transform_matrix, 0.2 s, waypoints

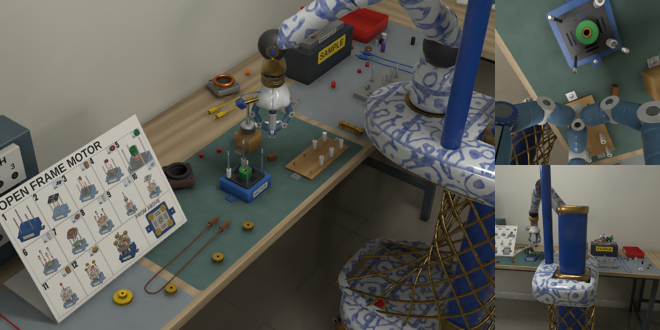R 324 380 165, -1 0 -100, 60 -80 0, 7, tips 0 -11 132, 11 6 131, -9 6 132. Base. Camera -584 1630 1257, 49 -62 -61, -78 -62 0
matrix: 0.798 0.602 -0.005 0.324 0.602 -0.798 -0.003 0.380 -0.006 -0.001 -1.000 0.165; gripper: 0.007; thumb: 0.000 -0.011 0.132; index: 0.011 0.006 0.131; middle: -0.009 0.006 0.132
base: 0.000 0.000 0.000

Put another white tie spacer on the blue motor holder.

matrix: 0.755 0.656 -0.006 0.330 0.656 -0.755 0.007 0.428 0.000 -0.009 -1.000 0.166; gripper: 0.000; thumb: 0.000 -0.005 0.127; index: 0.002 0.001 0.125; middle: -0.001 0.000 0.125
